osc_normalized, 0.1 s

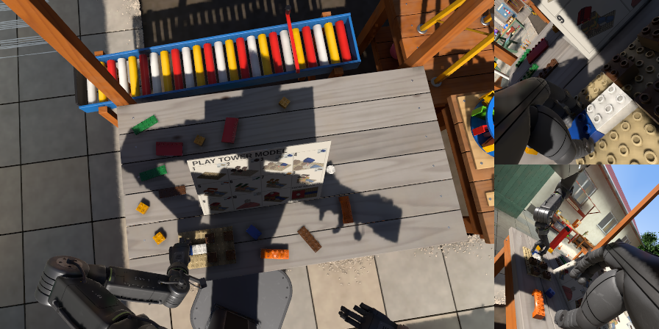R 243 -226 992, 4 49 -87, 7 87 49, 42, tips 13 12 104, 20 67 105, 5 67 105, -9 34 55, -18 33 50. L 208 281 783, 0 0 -100, -90 -44 0, 25, tips 12 -20 104, 20 -58 105, 1 -57 104, -8 -36 47, -18 -35 43. Base. Camera 370 140 1933, 17 5 -98, 37 -93 1

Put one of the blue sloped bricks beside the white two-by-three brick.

[0.000, 0.000, 0.000, 0.000, 0.000, 0.000, -0.06, 0.000, 0.000, 0.000, 0.000, 0.000, 0.000, 0.000, 0.000, 0.000, 0.000, 0.000, 0.000, 0.000, 0.000, 0.000, 0.001, 0.001, 0.018, 0.000, 0.000, 0.000, 0.76, -0.009, 0.054, 0.056, 0.007, -0.030, 0.018, -0.006, -0.029, 0.023, 0.000, 0.000, 0.000, 0.000, 0.000, 0.000, 0.000, 0.000, 0.000]
